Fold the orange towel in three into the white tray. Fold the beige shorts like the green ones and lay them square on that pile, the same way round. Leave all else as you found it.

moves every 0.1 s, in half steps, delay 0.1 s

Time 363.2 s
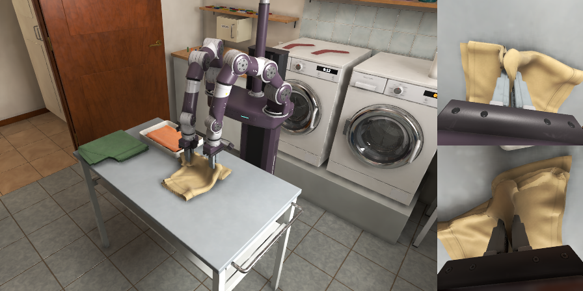C533 R468721557500600500564500577010e481604590 L498713532499600500436500423011e521591547

R502498500500500500495
R500498500500500500495
R502498502500500500495
R502498502
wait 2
R500484502
R500468502 L502494500
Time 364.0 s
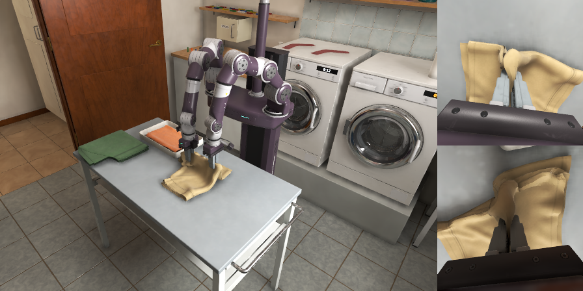C533 R468721557500600500564500577010e481603590 L498713532499600500436500423011e521591547

R499460504 L502490500
R499462504 L502488500
R500460502 L502484500
R500460502 L502480500
R500460502 L502476500
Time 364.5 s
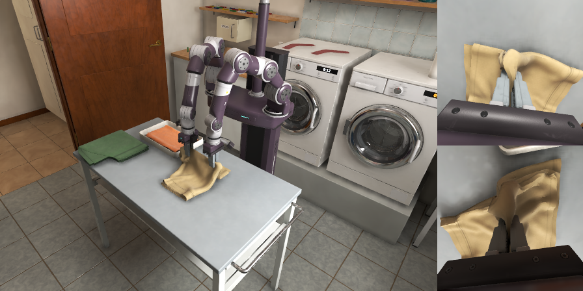C533 R467712558500600500564500577010e482597593 L498711532499600500436500423011e522590548

R500462502 L502472500
R498460502 L502466500
R499460504 L502464500
R500460502 L502458500
R500458500 L502454500
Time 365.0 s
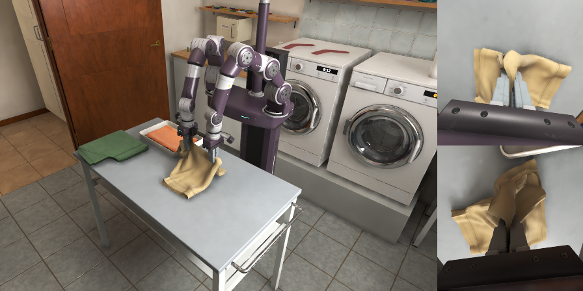C533 R467702558499600500564500577010e484590598 L498703532499600500436499423011e526584550

R500460502 L504450501
R500462502 L502452500
R500476502 L502466502
R500490500
L502498500
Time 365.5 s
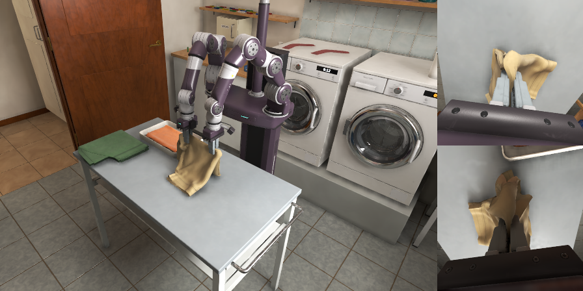C533 R467693558499600500564500577010e485585601 L498692532499600500436500423011e531577553

hold
hold
hold
hold
hold
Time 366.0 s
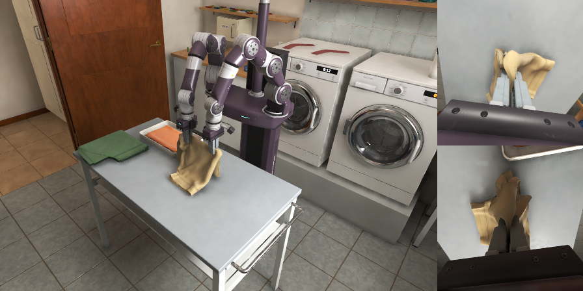C533 R467694558500600500564500577010e485585601 L498692532499600500436500423011e531577553

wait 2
R502492502 L502494500
R502482502e501490504 L502484502e500486500
R502470502e499476504 L502470502e498472500
R502458502e500462502 L502458502e498462500
R502448502e500454502 L502448500e504456503
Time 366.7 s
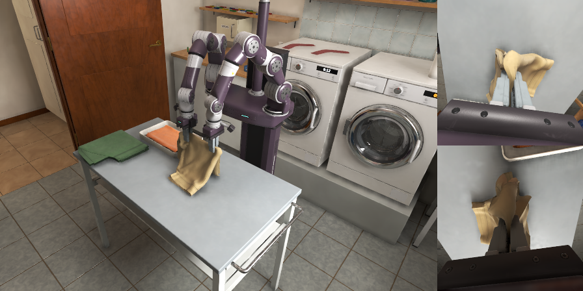C533 R467690558500600500564500577010e485583602 L498689532499600500436500423011e531574553

R500448500e499456504 L502448500e504456503
R500452500e500458502 L502452500e500458500
R502456502e498460500 L502458500e498460498
R502456502e500458500 L502458500e498460500
R502454502e500456500 L502456502e500458500
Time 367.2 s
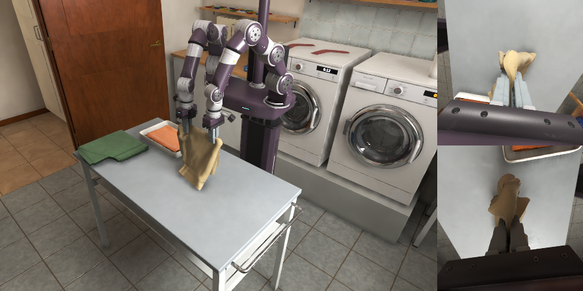C533 R467678558500600500564500577010e486571602 L498677532499600500436500423011e532562554

R502456502e498458498 L502458502e498460500
R502458502e498460498 L502458502e498462500
R502458502e498460500 L502458500e500460500
R500456502e500460500 L502456500e500460500
R502458502e500462500 L502458500e498462500
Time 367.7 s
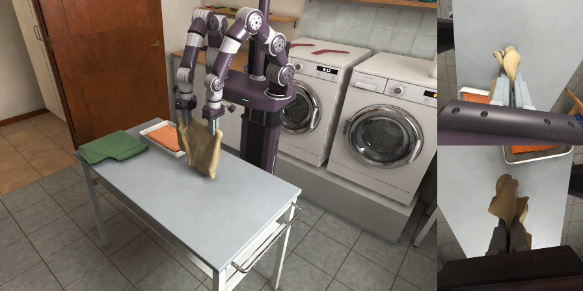C533 R467667558500600500564500577010e486560602 L498666532499600500436500423011e532552554

R502460502e498462498 L502462502e496462497
R502456500e498458498 L504458503e498460498
R500456502e498458500 L504456503e498460500
R502460502e498462498 L502462500e496462497
R502472502e497470495 L502474500e491472494
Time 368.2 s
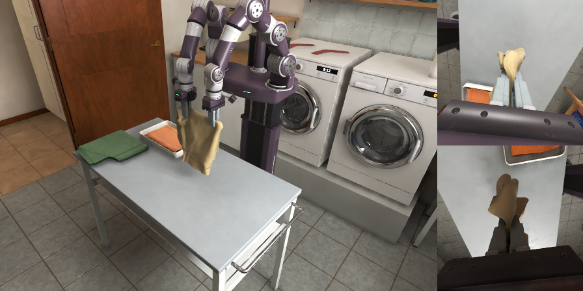C533 R467657558500600500564500577010e485550602 L498655532499600500436500423011e532541554

R502486502 L502488500
L502494500
hold
hold
R502496502
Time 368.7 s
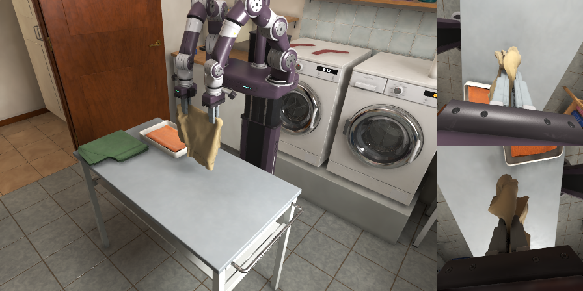C533 R467654558500600500564500577010e485546602 L498652532499600500436500423011e531537553

hold
hold
hold
hold
hold
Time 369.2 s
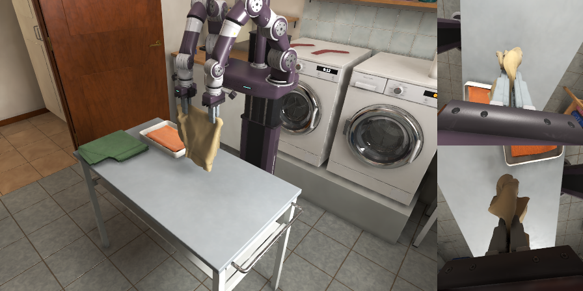C533 R467654558500600500564500577010e485546602 L498652532499600500436500423011e531537553

hold
hold
hold
hold
hold
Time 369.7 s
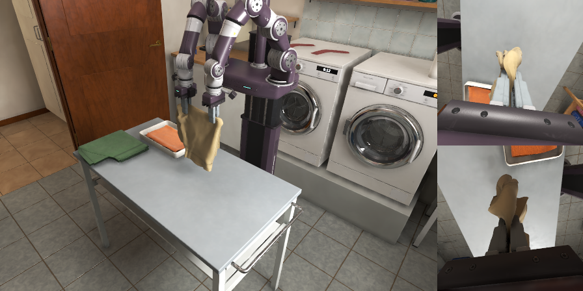C533 R467654558500600500564500577010e485546602 L498652532499600500436500423011e531537553

hold
hold
hold
hold
hold
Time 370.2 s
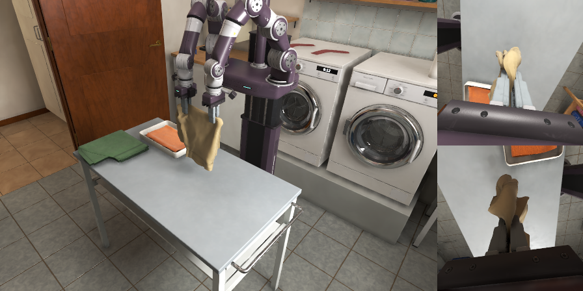C533 R467654558500600500564500577010e485546602 L498652532499600500436500423011e531537553

hold
hold
hold
hold
hold
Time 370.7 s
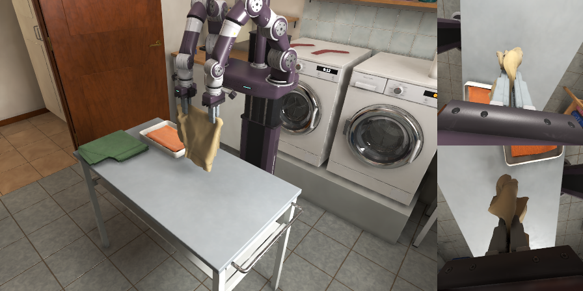C533 R467654558500600500564500577010e485546602 L498652532499600500436500423011e531537553

hold
hold
hold
hold
hold
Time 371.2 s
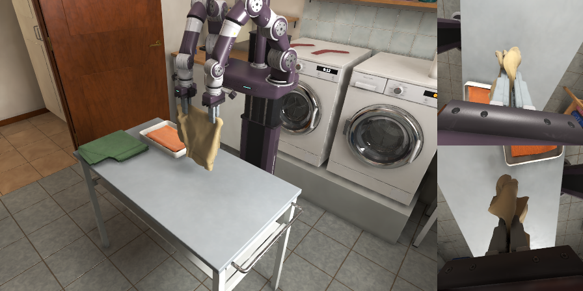C533 R467654558500600500564500577010e485546602 L498652532499600500436500423011e531537553

hold
hold
hold
hold
hold
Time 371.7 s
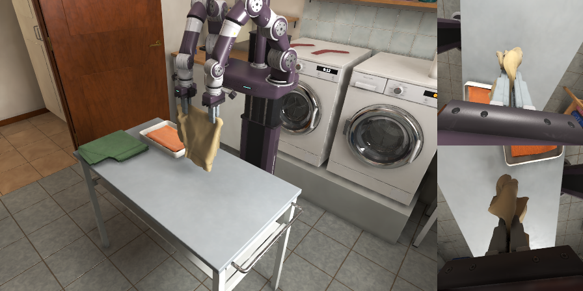C533 R467654558500600500564500577010e485546602 L498652532499600500436500423011e531537553

B498498499
B492491499
B483482498
B475473497
B467464496
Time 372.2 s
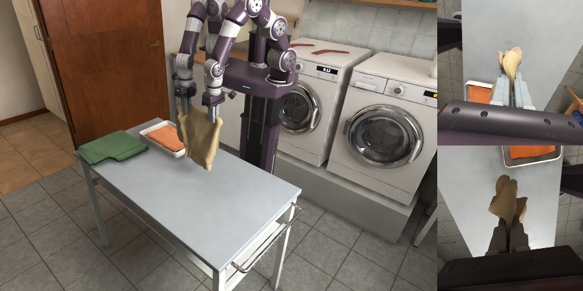C533 R466654561499600501564500577010e485546607 L497653535499600501436500423011e531537558

B461457496
B457453495
B455451495
B455451495
B458454495
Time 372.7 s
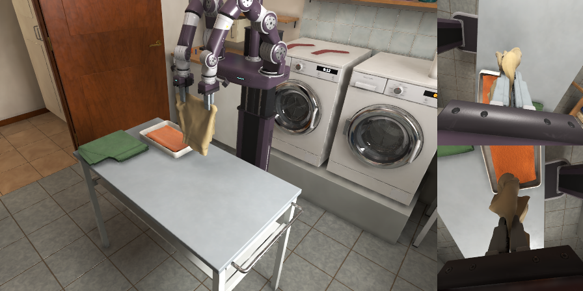C533 R460653597500600500565500576010e479546644 L490652571499600500435500424011e524537595

B462459495
B468465496
B475473497
B483481498
B492492500
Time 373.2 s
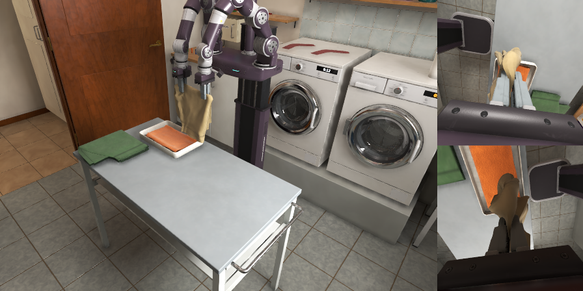C533 R456653623500600500566500575010e476546665 L486652596499600500434500425011e520537615

B498493501
B499485503
B499473505
B497461507
B497451509
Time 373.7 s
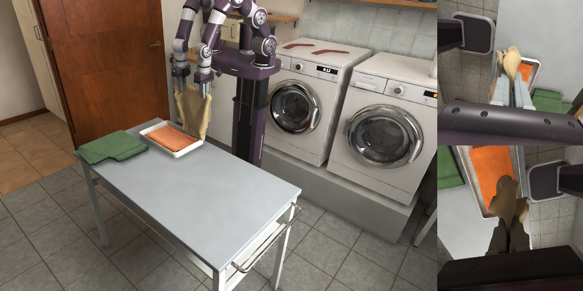C533 R453654626499600501566500575010e471546671 L483653599499600501434500425011e516537622

B496443510
B496438511
B495434512
B496433512
B496436511
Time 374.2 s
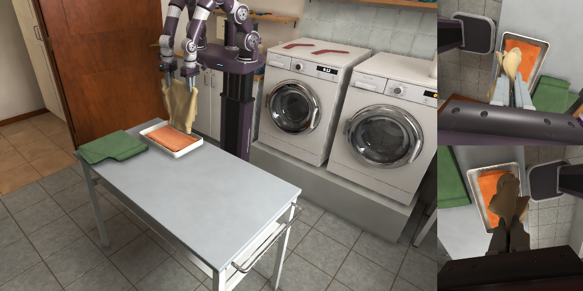C533 R432653645500600500563500578010e450546690 L464652620499600500437500422011e497537642

B496439511
B496446510
B497453509
B497463507
B498475504
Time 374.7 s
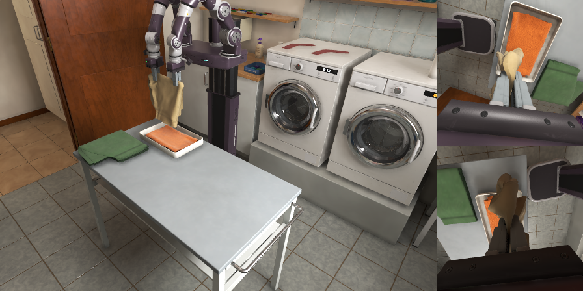C533 R410654664500600500560500580010e426546709 L443652640500600500440500420011e475537663

B499487502
hold
hold
hold
hold
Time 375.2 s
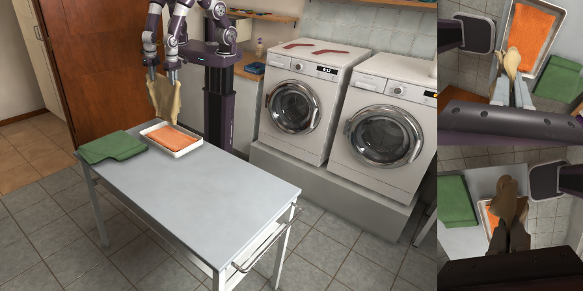C533 R408654666500600500559500580010e424546711 L440652642499600500441500419011e472537665

hold
hold
hold
hold
hold
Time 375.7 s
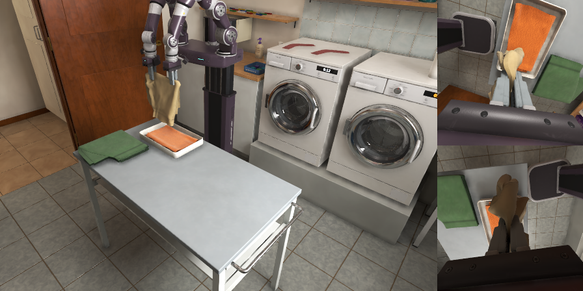C533 R407654666500600500560500580010e424546711 L440652642499600500441500419011e472537665

hold
R502498502
hold
hold
hold
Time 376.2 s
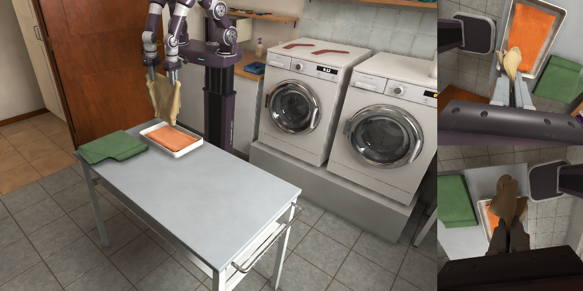C533 R408654666500600500559500580010e424546711 L440652642499600500441500419011e472537665

hold
hold
hold
hold
hold
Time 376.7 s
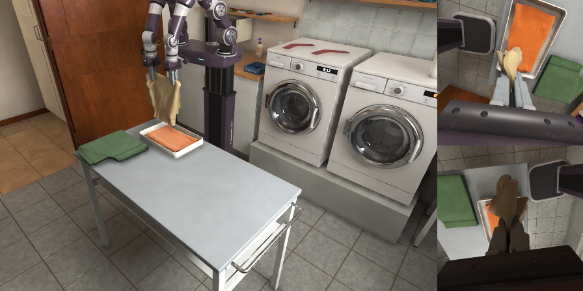C533 R408654666500600500559500580010e424546711 L440652642499600500441500419011e472537665

hold
hold
hold
hold
hold
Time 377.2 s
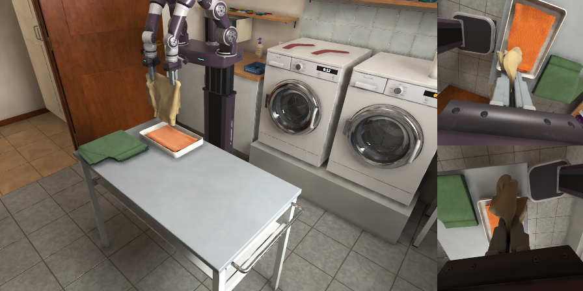C533 R408654666500600500559500580010e424546711 L440652642499600500441500419011e472537665

hold
hold
hold
hold
hold
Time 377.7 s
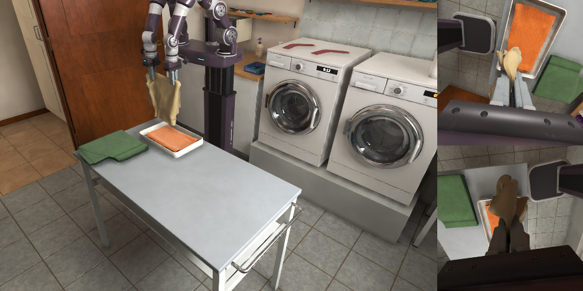C533 R408654666500600500559500580010e424546711 L440652642499600500441500419011e472537665

hold
B500498501
B498492504
B495482509
B493470514
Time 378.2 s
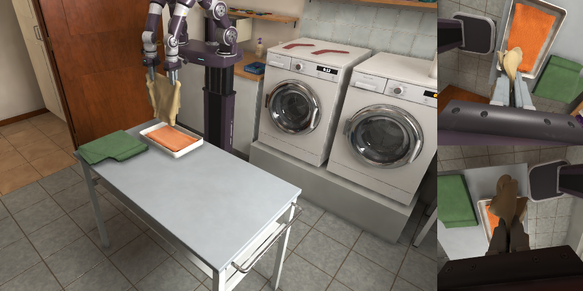C533 R408654666499600500559500581010e423546712 L440652642499600500441500419011e472537666

B491460519
B489452523
B488444526
B487439529
B486434531
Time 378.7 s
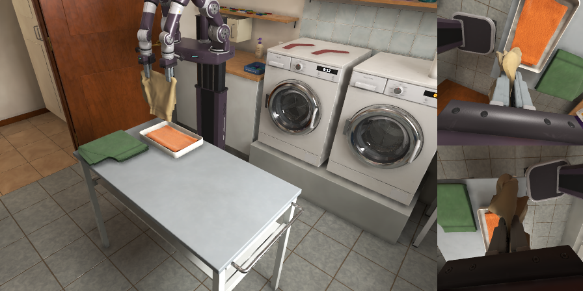C533 R397654678500600500553500585010e410546724 L431652656499600500447500415011e462537682

B485433532
B485431533
B486433532
B486435531
B487439529
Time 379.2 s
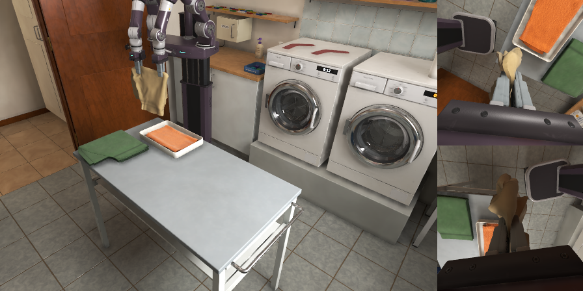C533 R380654693500600500543500590010e387546740 L416652676499600500457500410011e443537705

B488446526
B490453522
B491462518
B494472513
B496482509
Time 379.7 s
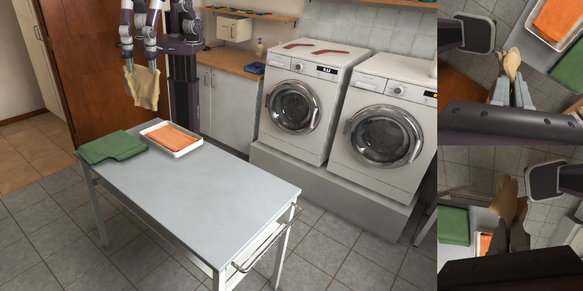C533 R364654704500600500535500594010e368546751 L402652690500600500465500406011e427537721

B498492504
B501493506
B503485515
B506474526
B508464535
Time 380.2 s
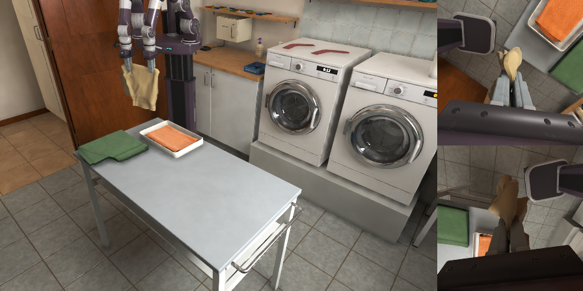C533 R363653704499600500532500595010e362546752 L401652692499600500469500405011e423537724

B510455544
B512447553
B515441560
B516437563
B517434566
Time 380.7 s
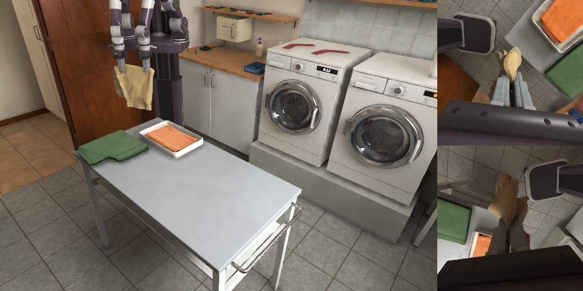C533 R352653699500600500516500599009e345546745 L392652693499600500485500401011e410537728

B517431569
B517433567
B516434565
B515438561
B514444556
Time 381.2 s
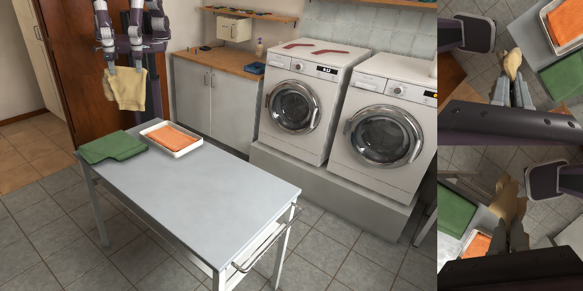C533 R341654686500600500491500600009e323546730 L381652690499600500509500400011e390537728

R506496503 B512451550
B509459541
B507468531
B505479521
B502489511
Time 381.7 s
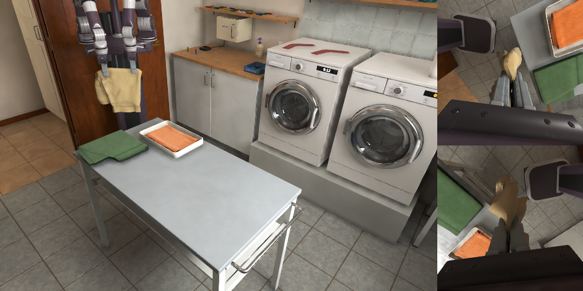C533 R335654676500600500474500597009e310546716 L374652686500600500526500404011e376537726

B501494505
B502491506
B505483512
B507474518
B510465524
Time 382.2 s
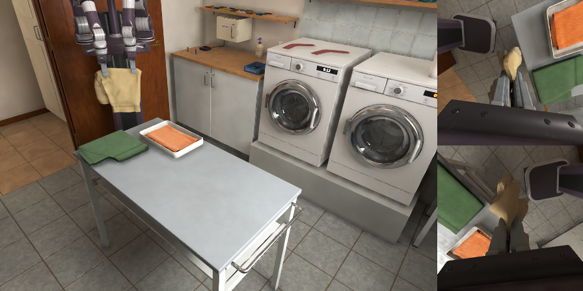C533 R335653675499600500471500596009e307546713 L374652686499600499529500404011e373537725

B512458529
B514451534
B516446537
B518440541
B519436545
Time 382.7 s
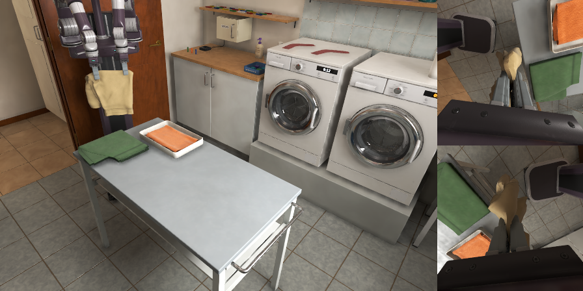C533 R326654662500600500461500592009e295546698 L363652677499600499539500408011e359537717

B520432548
B521431548
B521430548
B521431548
B521431548
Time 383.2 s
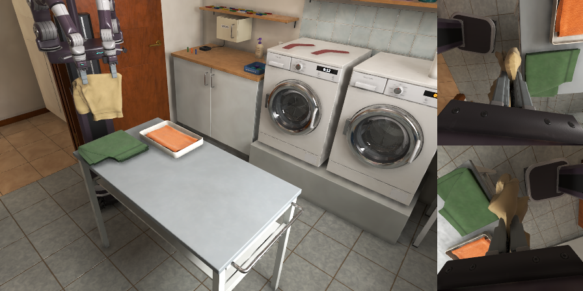C533 R316654641500600500446500584009e280546672 L350652663500600499554500416011e340537702

B520434546
B519438543
B517443540
B515448536
B513454532
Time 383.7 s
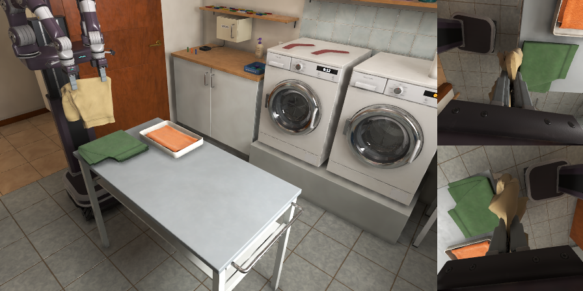C533 R310654620500600500433500574009e269546645 L340652647500600500567500426011e324537684

B511460527
B509469522
B506477516
B504486510
hold
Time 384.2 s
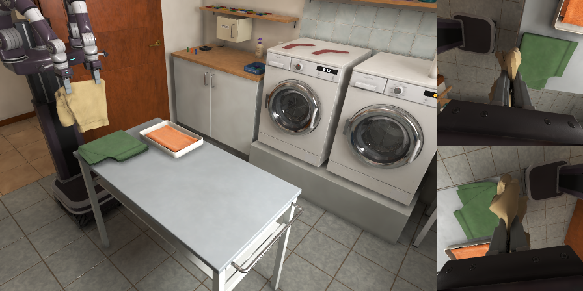C533 R308654608500600500427500568009e265546630 L335652638500600500574500433011e316537673

hold
B500500500
hold
hold
hold
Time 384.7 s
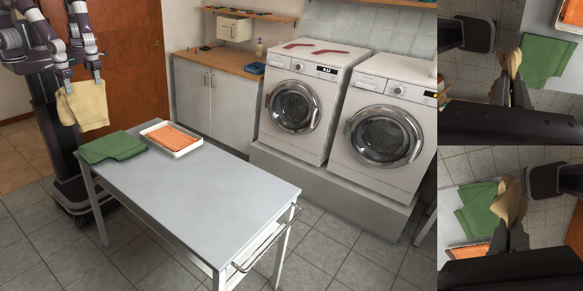C533 R309653608500600499426500567009e265546628 L336652638500600499574500433011e315537672

hold
hold
hold
hold
hold
